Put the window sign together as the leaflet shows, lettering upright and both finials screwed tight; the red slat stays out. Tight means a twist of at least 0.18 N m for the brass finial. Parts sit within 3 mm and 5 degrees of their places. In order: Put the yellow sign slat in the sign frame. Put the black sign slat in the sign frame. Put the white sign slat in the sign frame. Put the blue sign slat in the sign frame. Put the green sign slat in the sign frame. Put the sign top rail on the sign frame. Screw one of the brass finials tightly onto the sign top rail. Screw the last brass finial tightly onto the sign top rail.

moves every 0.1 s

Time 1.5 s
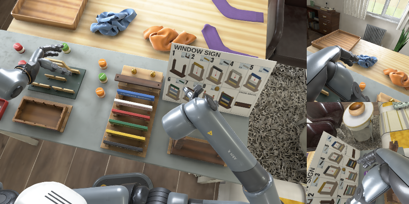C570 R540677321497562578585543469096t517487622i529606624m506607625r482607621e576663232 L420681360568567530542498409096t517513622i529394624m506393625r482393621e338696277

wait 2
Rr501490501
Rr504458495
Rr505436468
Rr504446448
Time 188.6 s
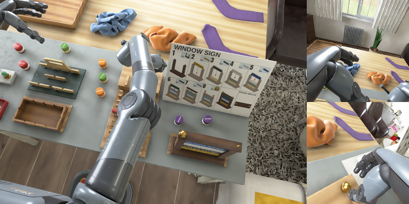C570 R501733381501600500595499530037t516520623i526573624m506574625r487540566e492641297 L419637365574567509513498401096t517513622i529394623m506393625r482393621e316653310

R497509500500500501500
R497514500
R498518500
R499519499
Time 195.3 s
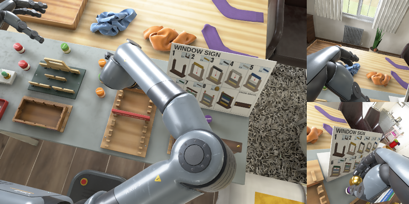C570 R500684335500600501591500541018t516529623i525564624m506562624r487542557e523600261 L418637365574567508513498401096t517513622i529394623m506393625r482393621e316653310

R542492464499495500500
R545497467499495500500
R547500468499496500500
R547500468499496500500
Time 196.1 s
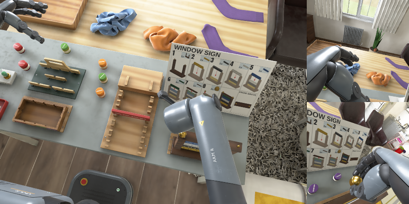C570 R541683307499600500585501553018t516529623i525564624m506562624r487542557e532614210 L419637365574567508513498401096t517513622i529394623m506393625r482393621e316653310

R547500469500495499500e487521456
R546500469500495500500e486519463
R547500469499495500500e486513469
R547500469500495500500e487504477
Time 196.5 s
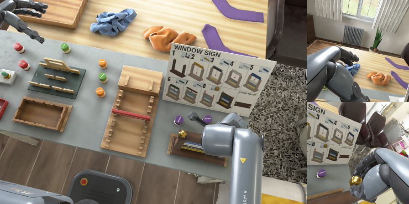C570 R561683294499600500580501560018t516529623i525564624m506562624r487542557e526622194 L419637365574567509513498401096t517513622i529394623m506393625r482393621e316653310

R544501470500496500500e489495484
R539501474e492494489
R526505483500499499500e497496497
R512509492e499494500
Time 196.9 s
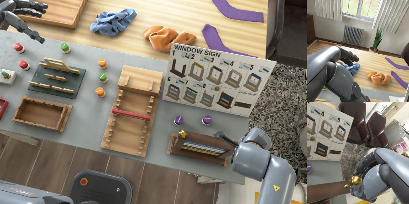C570 R575685285500600500578500562017t516529623i525564624m506562624r487542557e522620189 L419637365574567509513498401096t517513622i529394623m506393625r482393621e316653310

R503507498
hold
hold
hold
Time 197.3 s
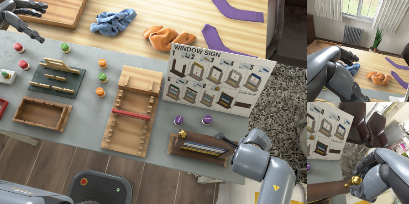C570 R575686285500600500579500562017t516529623i525564624m506562624r487542557e523619189 L419637365574567509513498401096t517513622i529394623m506393625r482393621e316653310

hold
hold
R499507502
R498514503
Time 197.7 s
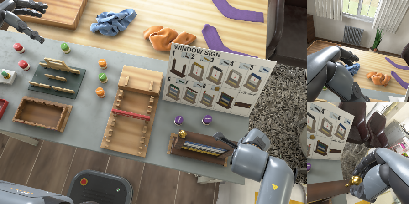C570 R575688285500600500578500562017t516529623i525564624m506562624r487542557e523618190 L419637365574567509513498401096t517513622i529394623m506393625r482393621e316653310

R499515502
R499512500
R500508499
R501505500
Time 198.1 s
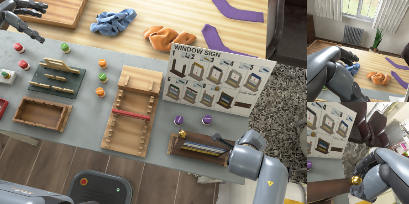C570 R575693285500600500579500562017t516529623i525564624m506562624r487542557e524618191 L419637365574567509513498401096t517513622i529394623m506393625r482393621e316653310

R502504500
R502504500
R501503500
R500502500
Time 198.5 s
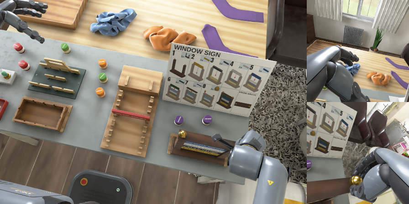C570 R576695285500600500579500562017t516529623i525564624m506562624r487542557e524617192 L419637365574567509513498401096t517513622i529394623m506393625r482393621e316653310

R499501500
Rt503514496m500494498r500501499
hold
hold
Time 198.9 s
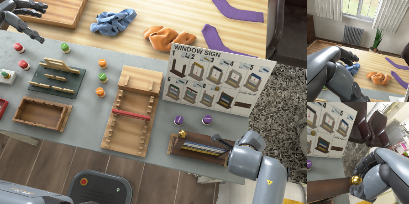C570 R575695285500600500579500562018t517529623i525564624m506562625r486543556e525617193 L419637365574567509513498401096t517513622i529394623m506393625r482393621e316653310

R500500500
R500502500500502500500
R500504500500507500500
R499504500500513500500
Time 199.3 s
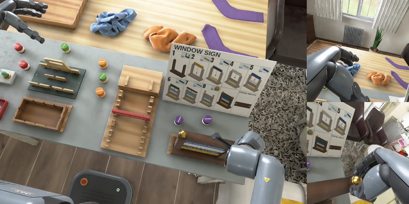C570 R575696285500600500583500556017t517529623i525564624m506562625r486543556e525617193 L419637365574567509513498401096t517513622i529394623m506393625r482393621e316653310

R499503500500522500500
R499503500500532501500
R500502501500541501500
R500502501499547500500
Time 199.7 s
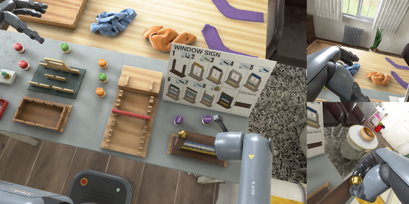C570 R575696285499600501600501509017t517529623i525564624m506562625r486543556e528614201 L419637365574567509513498401096t517513622i529394623m506393625r482393621e316653310

R500501501499551500500
R501502501499552500500
R501502501499552500500
R501501500500552500500
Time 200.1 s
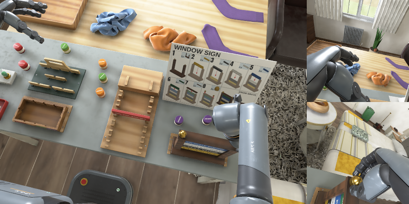C570 R575696285500600501578501438017t517529623i525564624m506562624r486543556e534612220 L418637365574567509514498401096t517513622i529394623m506393625r482393621e316653310

R501502500500552500500
R501502500499551500500
R501501500499551500500
R501502500500552500500
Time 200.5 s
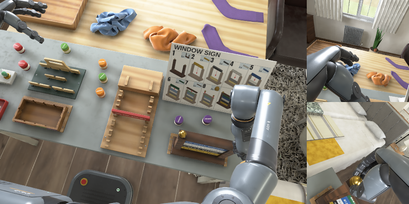C570 R575696286501600501524501403017t517529623i525563624m506562624r486543556e535615237 L418637365574567509514498401096t517513622i529394623m506393625r482393621e316653310

R501502500500552500500
R501501500501551500500
R501501499501551500500
R501502499501552500500
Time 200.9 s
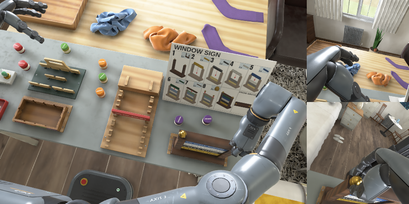C570 R575696286501600501450501413017t517529623i525564624m506562624r486543556e535622245 L418637365574567509514498401096t517513622i529394623m506393625r482393621e316653310

R500502499500552500500
R500501499501552500500
R501501499501552500500
R501501499501551500500
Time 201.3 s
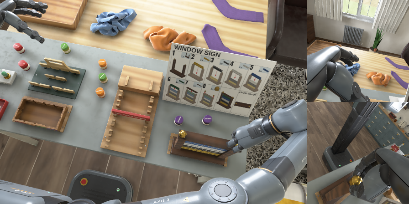C570 R575696286501600499402501481017t517529623i525564624m506562624r486543556e536627241 L419637365574567509513498401096t517513622i529394623m506393625r482393621e316653310

R500500499501551500500
R500500499501552500500
R500500499501552500500
R500500498501552500500
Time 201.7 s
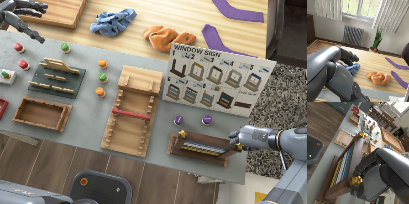C570 R576696286500600499416501554017t517529623i525563624m506562624r486543556e537621226 L419637365574567508513498401096t517513622i529394623m506393625r482393621e316653310

R500500498501552499500
R500500498501543499500
R500500498501523500500
R500500499
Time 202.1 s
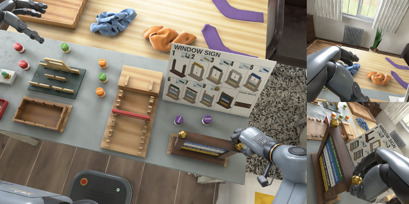C570 R575696285500600499451501587018t517529623i525563624m506562624r486543556e533613213 L418637365574567509513498401096t517513622i529394623m506393625r482393621e316653310

hold
hold
R499499500500498500500t501512497m500495498
R499499500500495500500t500505499i500497499m500498499
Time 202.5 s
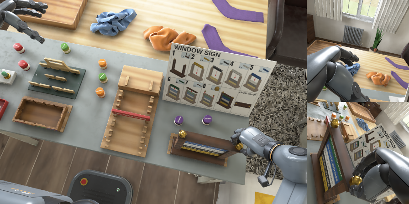C570 R575696285500600499450500586018t517528623i525563624m506562624r486543556e532613213 L419637365574567509513498401096t517513622i529394623m506393625r482393621e316653310

R500499500500489500500t500499500i500501500m500501500
R500498500500481500500t500499500
R500498500500467500500t500498500i500502500m500502500
R500499500500454500500t500498500i500502500m500502500
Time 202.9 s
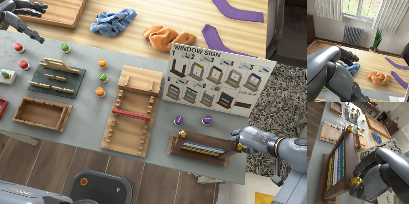C570 R575695285500600500426500568022t517526623i525566625m506563625r486543556e535617219 L419637365574567509513498401096t517513622i529394623m506393625r482393621e316653310

R500500500499449501500t500496500i500504500m500505500
R500500501499448501500t500495500i501505500m500509500r500499504
R500500501499447501500t500497500i500505500m500507500r500499505
R500499501499447501500r500499505
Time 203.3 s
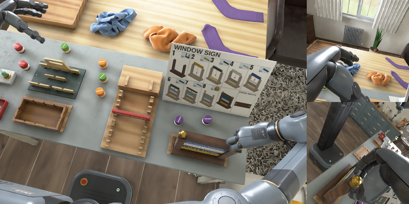C570 R576695285499600501401499487033t517522623i526571625m506572625r487542560e537628236 L419637365574567509514498401096t517513622i529394623m506393625r482393621e316653310

R500499501499447500500r500499505
R500499500499447500500r500499505e495491521
R500499500499447500500r500499504
R500499501499447500500r500499503
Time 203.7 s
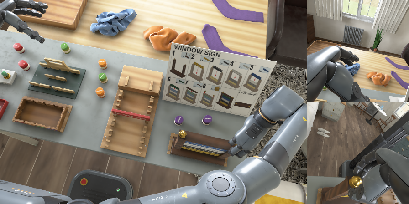C570 R576695285499600500438499421034t517522623i526572625m506572625r487541565e536626245 L419637365574567509514498401096t517513622i529394623m506393625r482393621e316653310

R501499501499448500500
R501499500499448500500
R500500500500447500500
R500500501500447500500
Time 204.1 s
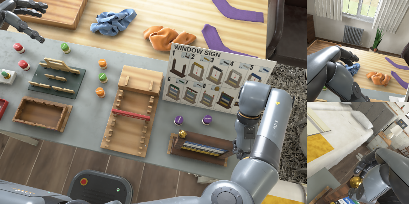C570 R576695285499600499512499401034t517522623i526572625m506572625r487540567e535619240 L419637365574567508513498401096t517513622i529394623m506393625r482393621e316653310

R499499501500448501500
R499499501500448501500
R499500500500448500500
R499500500500448500500
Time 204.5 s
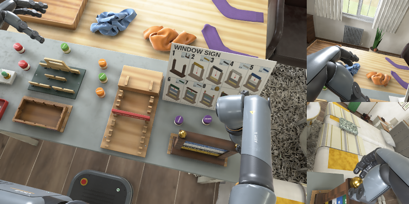C570 R576695286500600499578499438034t517522623i526572625m506572625r487540567e535614225 L419637365574567508513498401096t517513622i529394623m506393625r482393621e316653310

R499500500500448501500
R499499500500448501500
R499500499500448501500e486497455
R499500499501449501500
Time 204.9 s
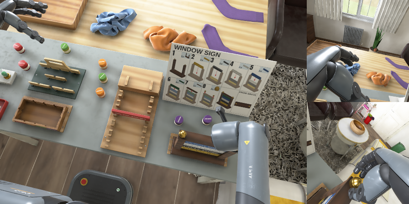C570 R576695286500600498600500501034t517522623i526572625m506572625r487540567e530611207 L419637365574567508513498401096t517513622i529394623m506393625r482393621e316653310

R498501499501453502500
R499501498500458501500
R501500499501468501500
R503500499501484501500
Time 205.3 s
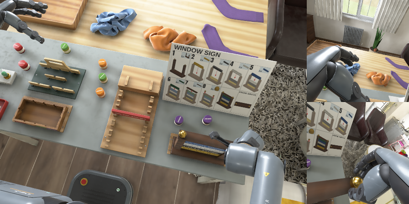C570 R575695286501600498579501562034t517522623i526572625m506572625r487540567e525610197 L419637365574567508513498401096t517513622i529394623m506393625r482393621e316653310

hold
R501500500501500501500
hold
hold
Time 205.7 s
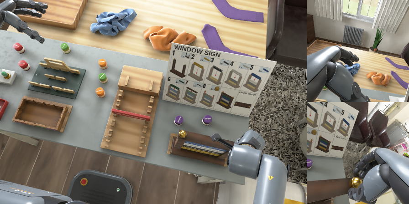C570 R575695286500600499578501563034t517522623i526572625m506572625r487540567e525611196 L419637365574567509513498401096t517513622i529394623m506393625r482393621e316653310

R500500499500503500500t500504500i500495500m500495500
R500500499500504500500t500510500i499490500
R499500499500503500500i500495500m500495500
R499501500500502500500t500503500i500495500m500494500
